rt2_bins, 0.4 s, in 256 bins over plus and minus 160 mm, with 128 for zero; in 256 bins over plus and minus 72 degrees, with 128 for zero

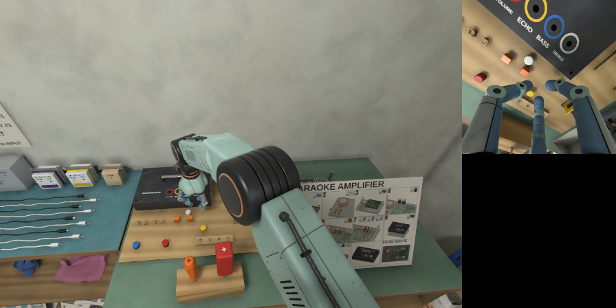R 556 325 98, 0 -1 -100, 23 -97 1, 25, tips 0 -21 146, 18 10 147, -18 10 147. Base. Camera 55 209 762, 75 -1 -66, -2 -100 0

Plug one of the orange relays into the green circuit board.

0 117 150 114 128 129 115 209 128 128 128 128 128 128 128 128 128 128 128 128
